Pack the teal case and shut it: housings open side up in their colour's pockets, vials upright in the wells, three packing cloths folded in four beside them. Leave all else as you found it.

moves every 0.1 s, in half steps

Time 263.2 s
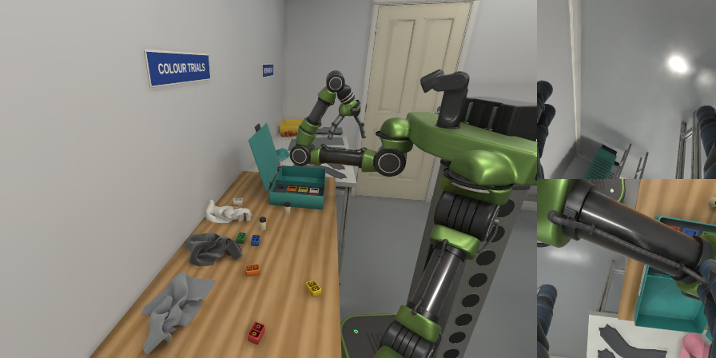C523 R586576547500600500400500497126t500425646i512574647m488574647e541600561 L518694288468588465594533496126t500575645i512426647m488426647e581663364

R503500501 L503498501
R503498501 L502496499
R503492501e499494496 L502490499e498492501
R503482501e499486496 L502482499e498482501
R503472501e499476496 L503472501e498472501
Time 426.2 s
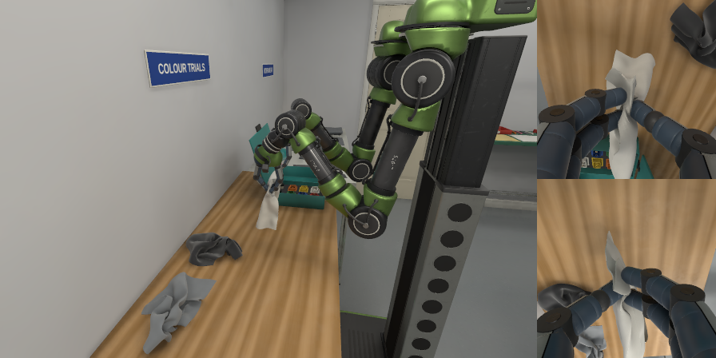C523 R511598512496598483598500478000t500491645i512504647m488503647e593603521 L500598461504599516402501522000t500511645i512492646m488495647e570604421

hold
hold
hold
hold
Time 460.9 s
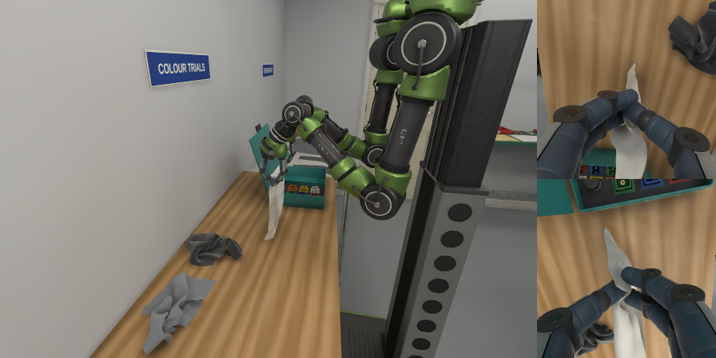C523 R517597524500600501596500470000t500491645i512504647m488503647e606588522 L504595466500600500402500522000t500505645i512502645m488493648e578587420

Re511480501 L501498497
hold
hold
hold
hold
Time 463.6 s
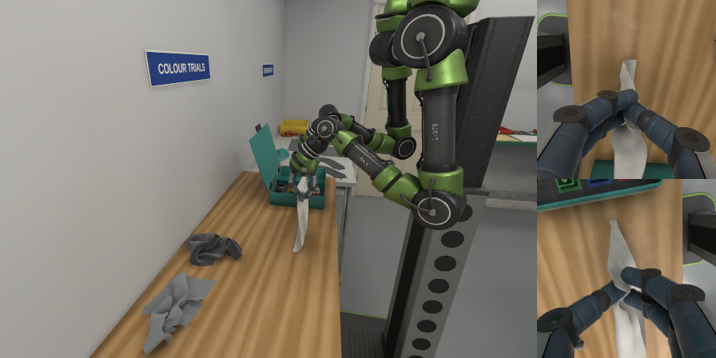C523 R539605516500600500596500471000t500491645i512504647m488503647e634582527 L526605457500600501402500522000t500505645i512502645m488493648e602583399

R439510513 L439508513
R439510513 L437510514
R441510513 L439510513
R445512511 L445512511
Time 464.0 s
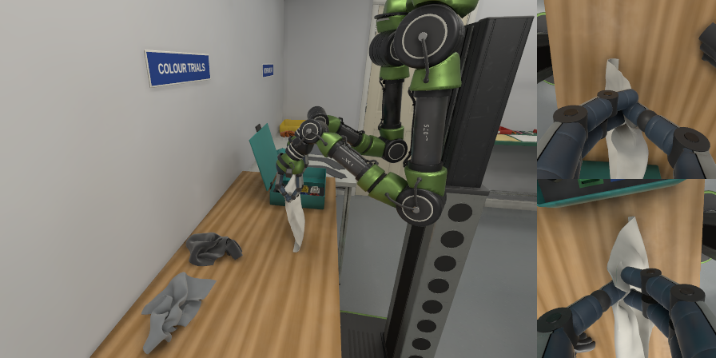C523 R530607518501600500596499471000t500491645i512504647m488503647e624584524 L517606459500600500402500522000t500505645i512502645m488493648e595584407

R451514511 L451516511
R455518510 L457520510
R459524509 L461524508
R463530508 L463528508
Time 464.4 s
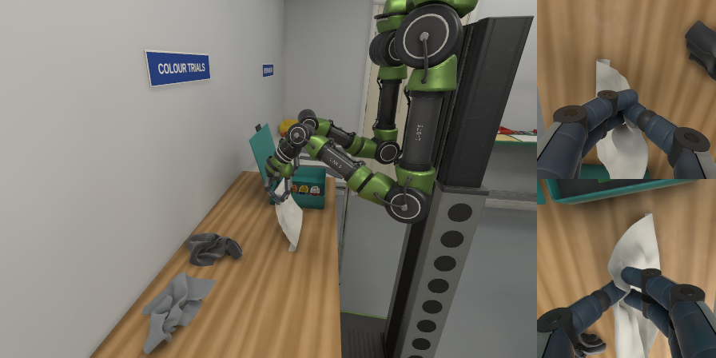C523 R520611520501600500596499471000t500491645i512504647m488503647e617585522 L507610461500600500402500522000t500505645i512502645m488493648e590585411

R463534508 L463532508
R465536509 L464536507
R465536509 L464536507
R467536508 L466538507
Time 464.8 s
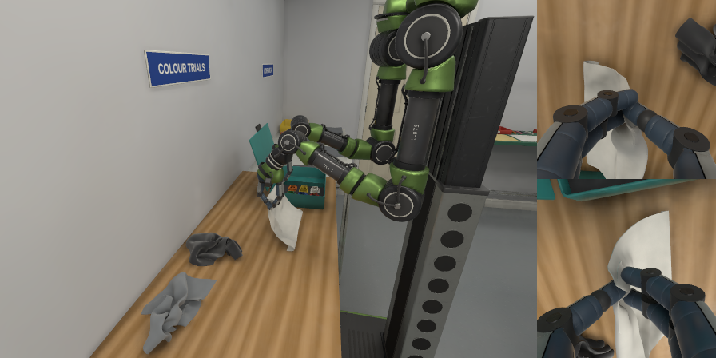C523 R513617521501600500596499471000t500491645i512504647m488503647e612585522 L500616463500600500402500522000t500505645i512502645m488493648e587585414

R468538506 L466538507
R468538506 L469538508
R468538506 L471538507
R469538508 L471538507
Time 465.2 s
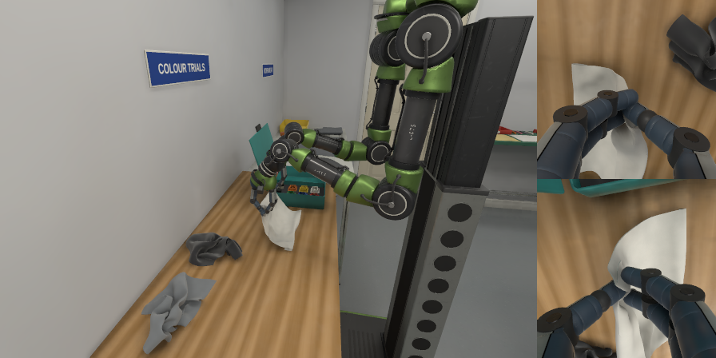C523 R508623522501600500596499471000t500491645i512504647m488503647e608585522 L495622464500600500402500522000t500505645i512502645m488493648e583585416

R470538505 L471540507
R473538507 L473540507
R478534505 L478534505
R484526503 L484526503
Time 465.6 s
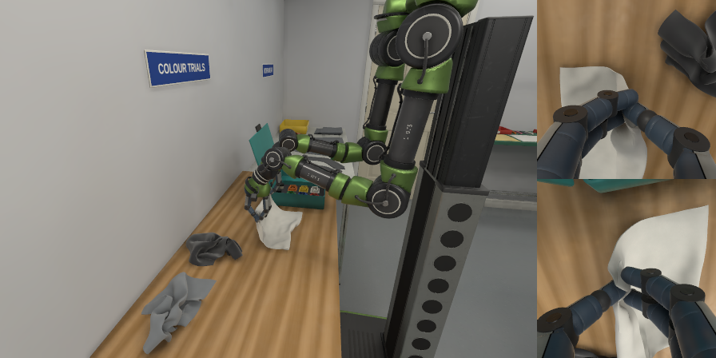C523 R502631524501600500596499471000t500491645i512504647m488503647e605585522 L489630465500600500402500522000t500505645i512502645m488493648e580585417

R492514501 L492514501
R498506501
L500500500
hold
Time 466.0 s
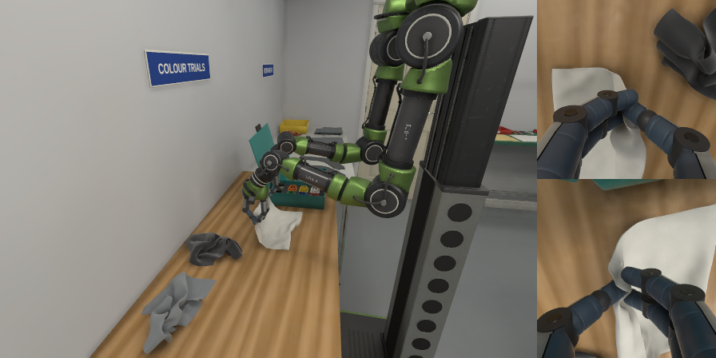C523 R501633524500600500596500471000t500491645i512504647m488503647e604585522 L488632466500600501402500522000t500505645i512502645m488493648e579585418

hold
hold
R494504502 L492504502
R489510506 L481510506
R484516509 L468516510
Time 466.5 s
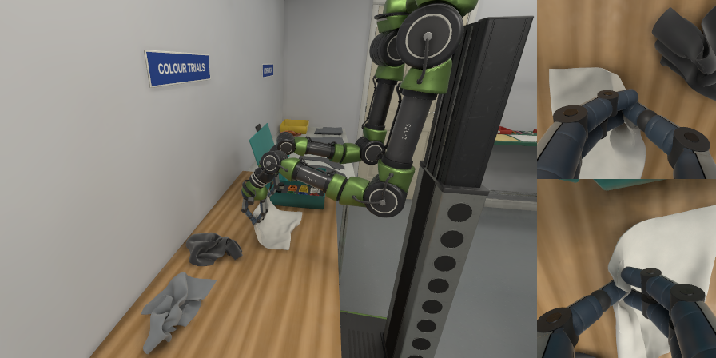C523 R500633524500600500596500471000t500491645i512504647m488503647e603585522 L487633466500600500402500522000t500505645i512502645m488493648e578585419

R483522512 L462522512
R485524511 L466524511
R490524509 L474524510
R498522507501500502500 L487522506
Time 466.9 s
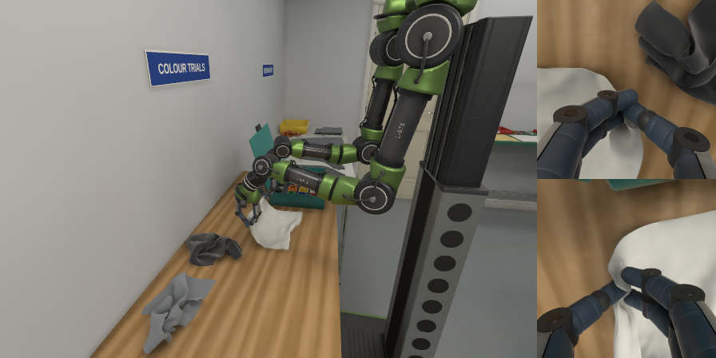C523 R497638526501600500596499471000t500491645i512504647m488503647e600585522 L480637468500600500402500522000t500505645i512502645m488493648e573584421

R507522502 L501520502
R519520500 L518520496
R530518497 L532520494
R541516495 L543520490
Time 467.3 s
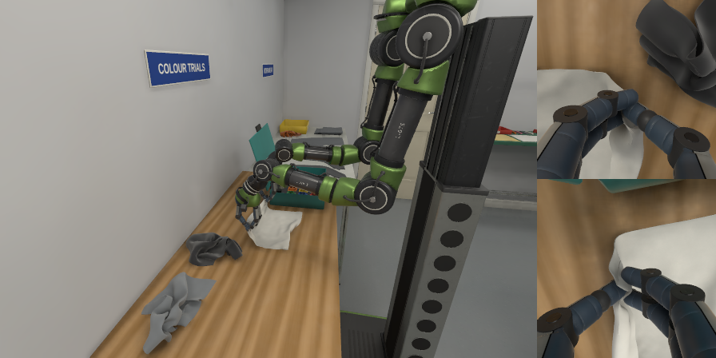C523 R499641527500600500596500471000t500491645i512504647m488503647e603585522 L481640468500600500402500522000t500505645i512502645m488493648e574584421

R546516494 L549518491
R548518493 L551518490
R548518493 L549518491
R544518492 L546518492
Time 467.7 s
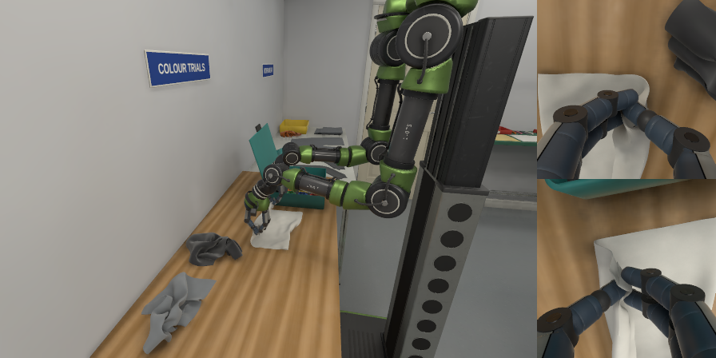C523 R507644526500600500596500471000t500491645i512504647m488503647e610585522 L490644467500600500402500522000t500505645i512502645m488493648e581585417

R544518492 L544518492500502500500
R541516491 L542518493
R542518493 L541518491500504500500
R541518491 L541520491
